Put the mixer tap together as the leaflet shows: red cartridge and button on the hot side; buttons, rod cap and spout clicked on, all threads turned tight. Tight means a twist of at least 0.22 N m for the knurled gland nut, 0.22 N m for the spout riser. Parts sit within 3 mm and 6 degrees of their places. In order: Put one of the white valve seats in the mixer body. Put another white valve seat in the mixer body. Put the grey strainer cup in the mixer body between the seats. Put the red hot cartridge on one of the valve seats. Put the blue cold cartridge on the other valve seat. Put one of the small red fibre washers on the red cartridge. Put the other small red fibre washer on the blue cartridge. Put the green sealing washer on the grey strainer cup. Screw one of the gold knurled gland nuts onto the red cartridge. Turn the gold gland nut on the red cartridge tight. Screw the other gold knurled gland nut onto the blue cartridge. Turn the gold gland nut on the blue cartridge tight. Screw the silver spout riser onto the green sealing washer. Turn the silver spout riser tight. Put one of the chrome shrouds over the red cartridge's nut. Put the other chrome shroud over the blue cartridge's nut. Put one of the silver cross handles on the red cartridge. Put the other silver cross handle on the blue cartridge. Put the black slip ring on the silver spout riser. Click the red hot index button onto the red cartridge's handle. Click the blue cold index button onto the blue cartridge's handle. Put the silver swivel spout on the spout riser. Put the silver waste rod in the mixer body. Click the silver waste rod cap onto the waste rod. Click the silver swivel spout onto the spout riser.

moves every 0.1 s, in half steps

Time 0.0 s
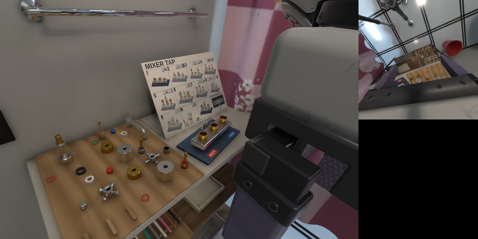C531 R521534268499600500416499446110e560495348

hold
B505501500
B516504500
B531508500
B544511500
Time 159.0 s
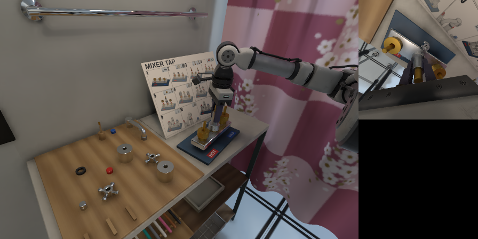C531 R535587393499600500488499599025e623543370

hold
hold
hold
hold
hold
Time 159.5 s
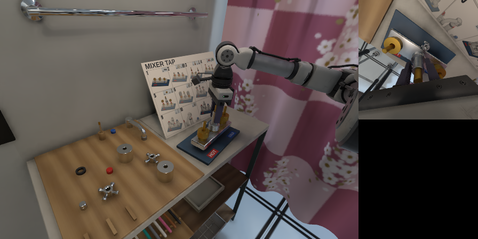C531 R535587393499600500488500599035e622543371

R500500500500474500500
R500500500500430500500
R500500500500400500500e504488501
R500500500500390502500
R500500500500388502500
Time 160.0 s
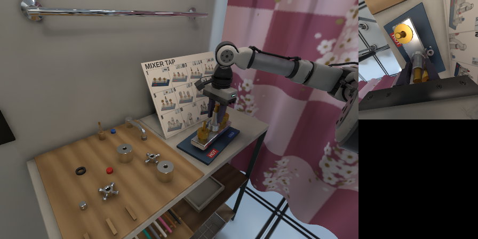C531 R535587393500600500431500573035e623541371

R500500500500386500500e500488502
R500500500500386500500
R500500500498388500500
R500500500498388502500e498492502
R500500500498388502500
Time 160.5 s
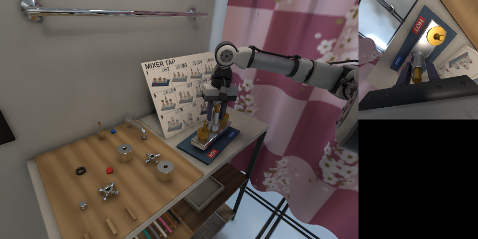C531 R535587393500600499403500477035e623539371

R502500500500388500500
R500500500500388500500e500488502
R500500500500386500500
R500500500500386502500
R500500500500388502500e502496498
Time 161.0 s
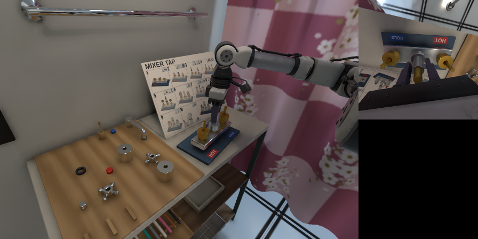C531 R535587393500600500470500404035e623538371

R500500500500388500500
R500500500500388500500
R500500500498388500500e500490502
R500500500500388500500
R500500500500386502500
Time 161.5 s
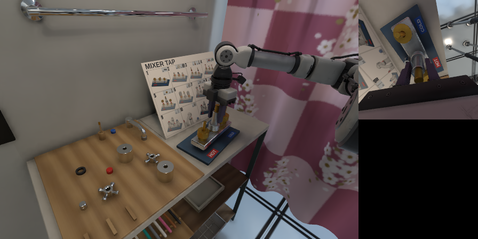C531 R535588393501600500567500426035e623536371

R500498500500386502500e502492498
R500500502500388500500
R500500500500388500500
R500500500498388500500e504498499
R500500500500412500500
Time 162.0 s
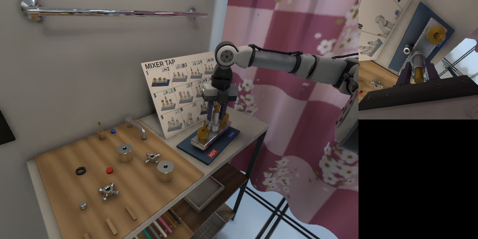C531 R535587393500600501598500520035e623535371

R500500500500456500500
hold
hold
hold
R500500500500500500464
hold
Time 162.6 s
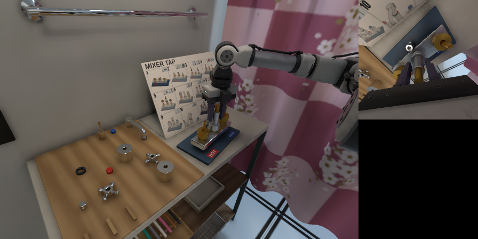C531 R535587393500600501592499539035e623535371

hold
hold
hold
hold
R500500500500524500500
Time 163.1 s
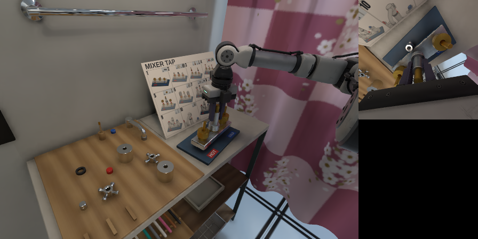C531 R535587393500600501593500537025e623535371

R500500500500568500500e500498500
R498500500500602500500
R498500500500612498500
R498500500500612498500e495502503
R498500500500612498500
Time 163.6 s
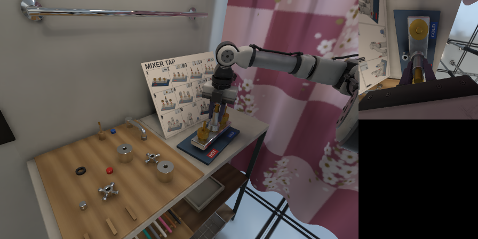C531 R535587393500600500585500448025e623536371

R498500500500612498500
R498500500500614498500e495498503
R498500500500614498500
R498500500501612496500
R498500500498612498500
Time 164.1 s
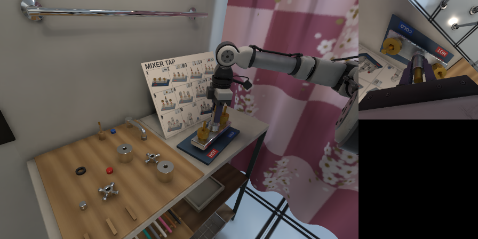C531 R536587393500600500508500400025e623537371

R498500500498612498500e495500503
R498500500500612498500
R498500500500614500500
R498500502500614500500e496506501
R498500502500612500500
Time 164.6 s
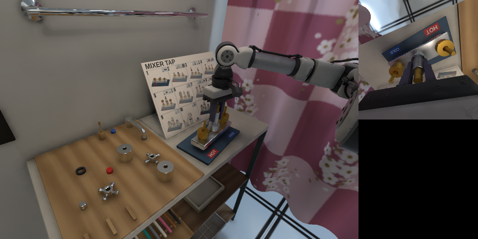C531 R535588393500600500413500451025e623539371

R498500502500612500500
R498500502500614498500e498504502
R498500502500614498500
R498500502500612498500
R498500502500612498500e496510501
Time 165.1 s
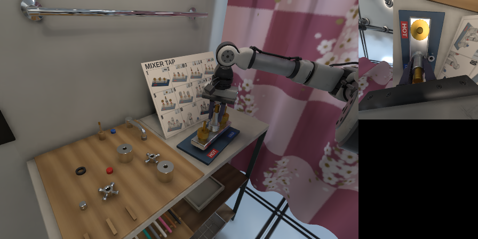C531 R535588393499600500413499550025e623541371

R500500502500612498500
R500500502500614498500e496504501
R500500502500614498500
R500500502500588498500
R500500500500544498500
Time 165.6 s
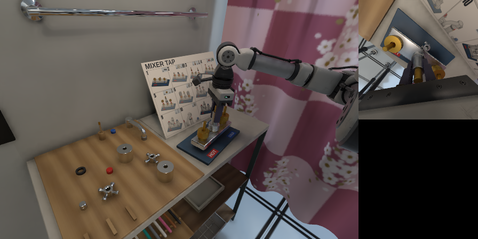C531 R535588393498600500486499599025e623544370

hold
hold
R500500500498500498510
hold
hold
hold
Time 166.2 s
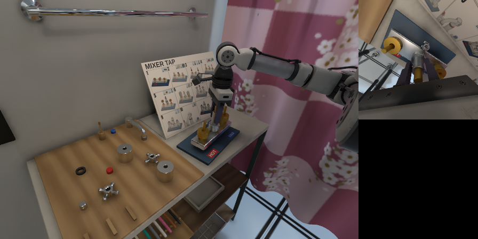C531 R535588393499600500488500599034e623544370

R500500500500492498500
R500500500500454500500e504488501
R500500500500412500500
R500500500500392500500
R500500500500388502500e504490499
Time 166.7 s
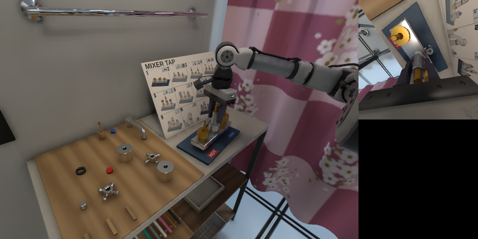C531 R535588393500600500448500585035e622542371

R500500500498386502500
R500500500498386500500
R500500500500388500500e500490502
R500500500500388500500
R500498500500388502500
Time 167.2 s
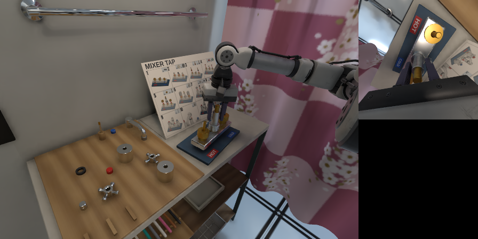C531 R535588393500600500400500498035e623540371

R500500500498386502500e502490500
R500500500500386500500
R500500500500388500500
R500500500500388500500e502494500
R502500500500388500500
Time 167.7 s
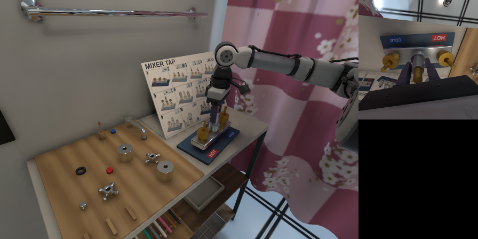C531 R535588393500600500460500408035e623538371

R502500500500388500500e502488500
R500500500498388500500
R498500500498386502500
R498500500500386502500e502496498
R500500500500388502500
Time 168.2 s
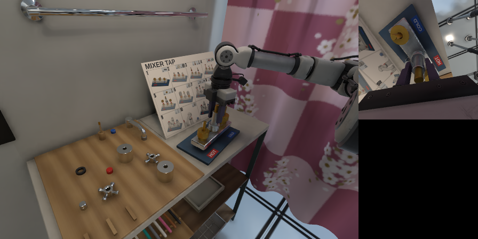C531 R535588393500600500559500419035e623536371

R502500500500388500500
R502500500500388500500e504492499
R500500500500388500500
R500500500500388500500
R498500500500394502500e502494498
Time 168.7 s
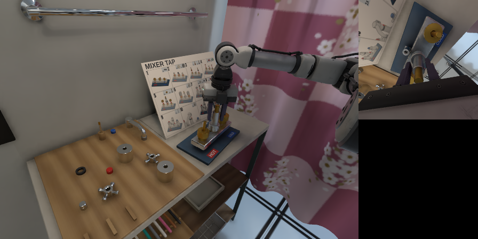C531 R535588393500600501600499510035e623535371

R500500502500432502500
hold
hold
hold
R500500498500500500465
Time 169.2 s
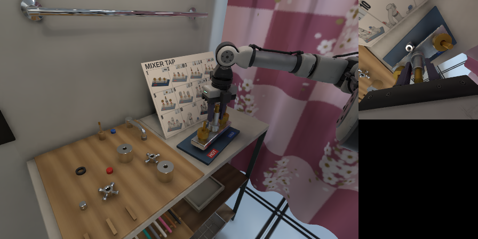C531 R535588393500600501592500538035e624534371

hold
R500500500
hold
hold
hold
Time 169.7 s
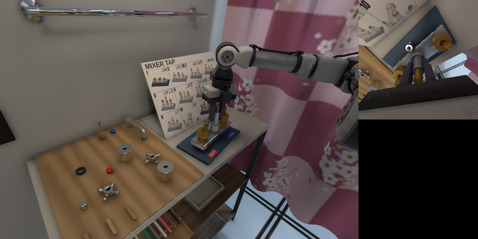C531 R535588393500600501592500539025e624534371

R498500500500508500500
R500500500500546500500
R500500500500588498500
R500500500500608498500e495500503
R498500500500612498500
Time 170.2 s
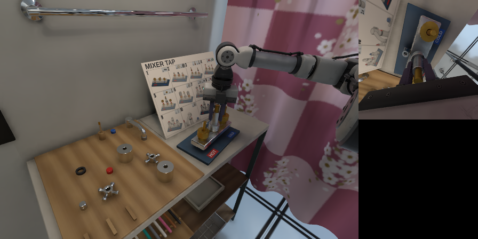C531 R535588393500600501597500476025e624535371

R498500500500614498500
R498500500500614498500e495500503
R498500500500612498500
R498500500500612498500
R498500500500612498500e495502503
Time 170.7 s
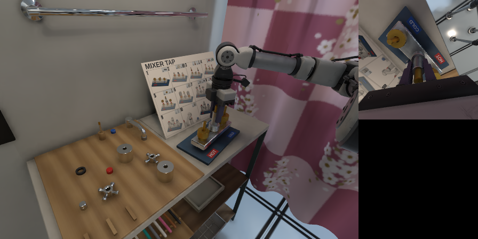C531 R535588393500600500529500404025e623537371

R498500500498612498500
R498500500498612498500
R498500500500614498500e498504502
R498500500500614498500
R498500500500612498500e498502502
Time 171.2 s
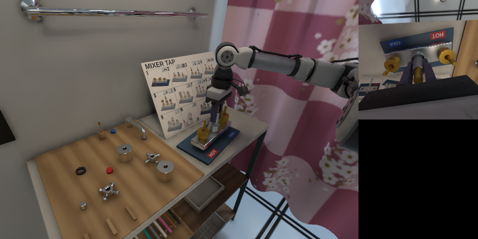C531 R535588393500600500432500427025e623538371

R498500502500612498500
R498500502500612498500e498504502
R498500502500612498500
R498500502500614498500e498506502
R498500502500614498500
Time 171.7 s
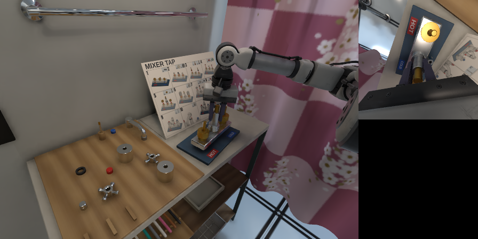C531 R535588393499600499402499521025e623540371

R498500502500612498500e498504502
R498500502500612498500
R498500502500614498500
R500500502500614498500e496506501
R500500502500604498500
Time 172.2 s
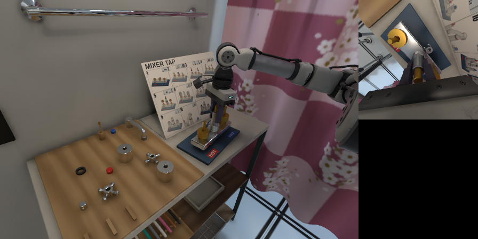C531 R535588393499600500468499595025e623543370

R500500500500566498500
R500500500500526498500
hold
hold
R500500500500500498510
hold
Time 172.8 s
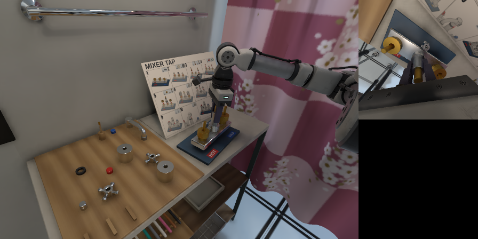C531 R535588393499600500488500599025e623544370

hold
hold
R500500500500492500500
R500500500500456500500
R500500500498418500500e500490502
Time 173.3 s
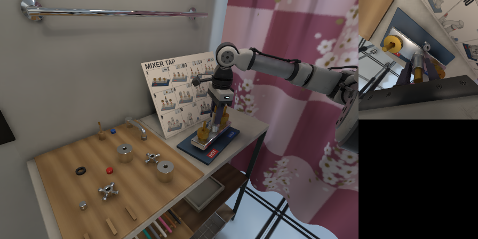C531 R535588393499600500475499597035e623544370

R500500500498398500500
R500500500500396500500e500488502
R500500500500396502500
R500498500500394502500e502488500
R500500500500394500500
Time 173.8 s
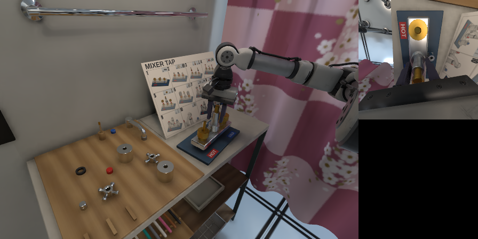C531 R535588393499600500411500545035e623541371

R500500500500394500500
R500500500498394500500e500490502
R500500500498396500500
R500500500500396502500
R500500500500394502500e504492499
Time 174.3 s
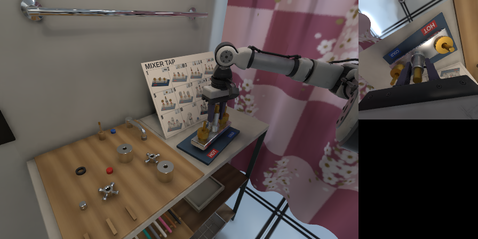C531 R535588393500600499413500451035e623539371

R500500500500394500500
R500500500500394500500
R500500500498394500500e500492502
R500500500500396500500
R500500500500396500500
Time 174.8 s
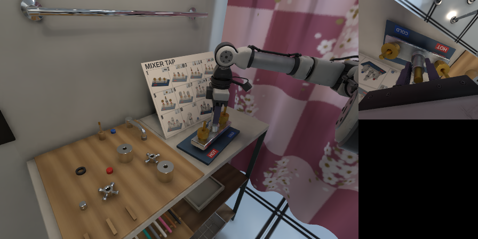C531 R535588393501600500501500400035e623537371

R500500500500394502500e502494498
R500500500498394502500
R500500500500396500500
R500500500500396500500e498492502
R500500500500394500500
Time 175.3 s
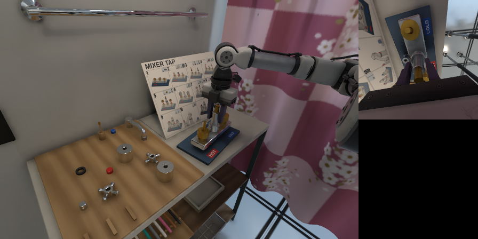C531 R535588393501600500577500436035e623536371

R500500502500394502500
R500500500500394502500e502494498
R500500500500396500500
R500500500500396500500
R500500500498394502500e502498498
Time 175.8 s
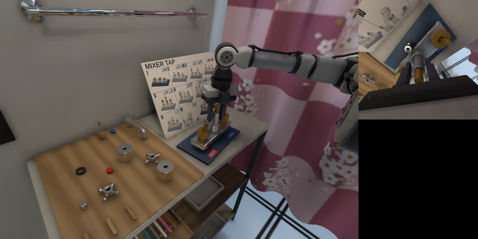C531 R535588393500600501593500537035e623535371

R500500500498402502500
R500500500500438500500
hold
R500500500500496500500
hold
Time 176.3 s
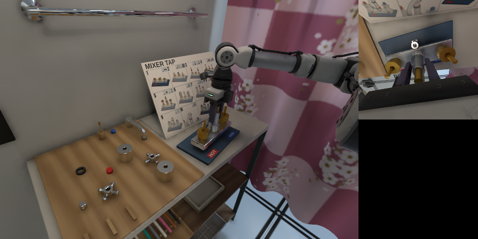C531 R535588393500600500566500575035e623534371

hold
R500500500500500500465
hold
hold
hold
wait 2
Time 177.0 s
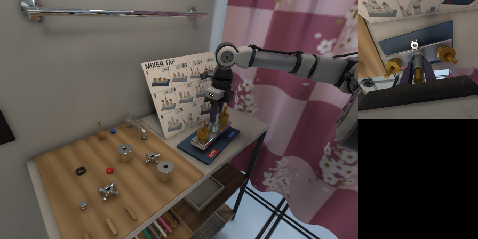C531 R535588393500600500566500575025e623534371

R500500500500508500500
R500500500500544500500e500498500
R500500500500582500500
R500500500500600498500e502500500
R500500500500604498500
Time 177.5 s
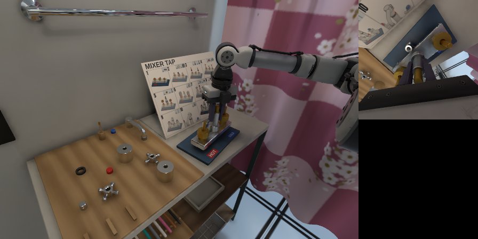C531 R535588393500600500594500535025e624535371

R500500500500604498500
R500500500500606498500e498502502
R498500500500606498500
R498500500501604496500e497500504
R498500500501604496500
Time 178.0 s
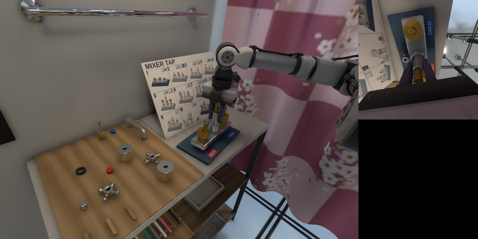C531 R536588393500600500576501435025e624536371

R498500500501604496500e497500504
R498500500500604498500
R498500500500606498500e495500503
R498500500500606498500
R496500499500604498500e495504503
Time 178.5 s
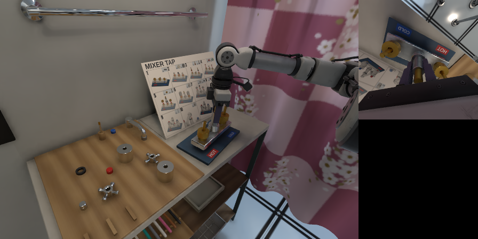C531 R536588393500600500489500401025e623537371

R496500499500604498500
R496500499500604498500e495504503
R498500502500606500500
R498500502500606500500e500502500
R498500502500604500500
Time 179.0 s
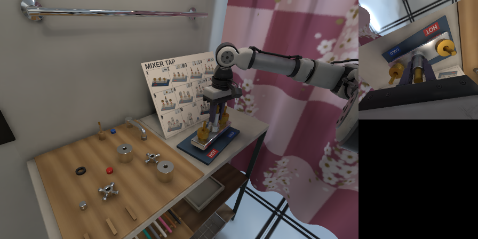C531 R535588393500600500412500452025e623539371

R498500502500604498500
R498500502500606498500e498506502
R498500502500604498500
R498500502500594498500
R498500502500582498500e498502502
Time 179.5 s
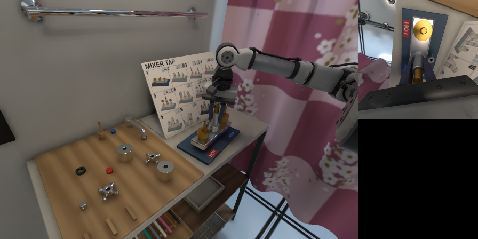C531 R535588393499600500406499533025e623542370

R500500502500566498500
R500500502500550498500
R500500502500530498500
hold
hold
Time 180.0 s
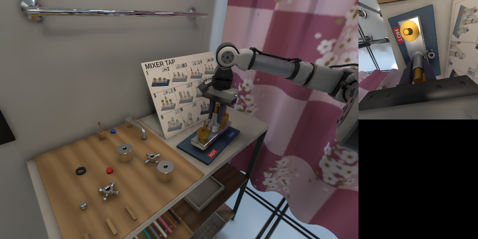C531 R535588393499600500424499565025e623542370

R500500502500526498500
R500500502500548498500e495498503
R498500500500550498500
R498500500500540498500
R500500500498522498500
